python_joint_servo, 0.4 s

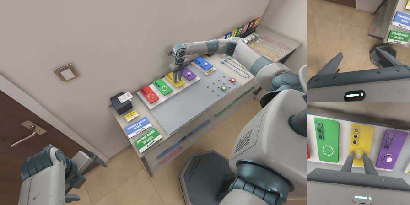R joints 73 50 -74 99 -100 94 -113, 614 -321 58, 0 0 -100, -34 -94 0, 35. L joints -29 126 22 101 119 -74 23, 542 481 253, 0 0 -100, 0 -100 0, 128. Torso joints 722. Base. Camera 270 375 866, 38 -43 -82, -81 -58 -6
right.servo_j([1.272, 0.872, -1.287, 1.735, -1.751, 1.649, -1.965])
right.gripper.move(0.035)
left.servo_j([-0.506, 2.192, 0.390, 1.758, 2.077, -1.295, 0.393])
left.gripper.move(0.128)
torso.move(0.722)
base.move(0.000, 0.000, 0.000)

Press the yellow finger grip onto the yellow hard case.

right.servo_j([1.271, 0.870, -1.288, 1.731, -1.751, 1.649, -1.966])
right.gripper.move(0.048)
left.servo_j([-0.508, 2.193, 0.390, 1.758, 2.077, -1.293, 0.394])
base.move(0.000, 0.000, -0.001)
